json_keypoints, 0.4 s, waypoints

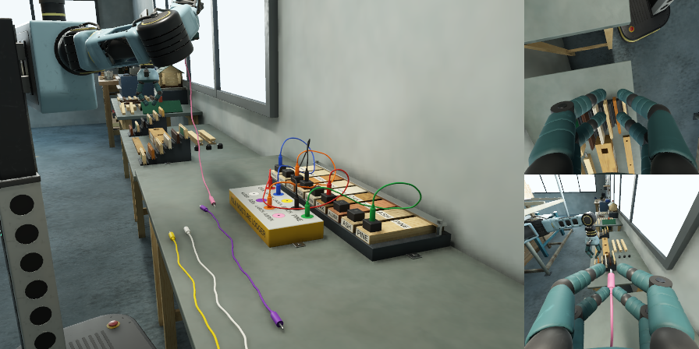R 404 -66 474, 34 88 -33, 93 -36 0, 14, tips 19 -15 131, 19 15 131, -19 8 130, -19 -10 130. L 443 364 228, -4 -8 -100, -91 42 0, 14, tips 19 15 131, 19 -15 131, -19 -15 131, -19 15 131. Base. Camera -216 -1377 419, 55 79 -27, 82 -57 -2
{"right": {"points": [362.5, -171.3, 513.9, 387.8, -59.6, 474.3, 419.4, -71.9, 474.2], "thumb": [18.6, -15.3, 130.9], "index": [18.6, 14.8, 131.2], "middle": [-18.6, 8.1, 130.2], "ring": [-18.6, -9.7, 130.3]}, "left": {"points": [447.8, 373.4, 347.4, 428.2, 371.1, 227.9, 458.6, 356.9, 227.9], "thumb": [18.6, 14.9, 131.5], "index": [18.6, -14.9, 131.1], "middle": [-18.6, -15.4, 130.9], "ring": [-18.6, 14.9, 131.1]}, "base": [0.0, 0.0, 0.000]}

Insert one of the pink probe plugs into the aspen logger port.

{"right": {"points": [354.5, -180.4, 605.7, 378.7, -68.6, 565.6, 410.6, -80.8, 565.4], "thumb": [18.6, -14.9, 131.6], "index": [18.6, 15.0, 131.3], "middle": [-19.6, -1.5, 126.2], "ring": [-21.6, 0.4, 126.1]}, "left": {"points": [447.8, 373.7, 347.3, 428.3, 371.3, 227.8, 458.6, 357.2, 227.8], "thumb": [18.6, 15.0, 131.5], "index": [18.6, -15.4, 131.3], "middle": [-18.6, -15.3, 131.0], "ring": [-18.6, 15.4, 131.0]}}
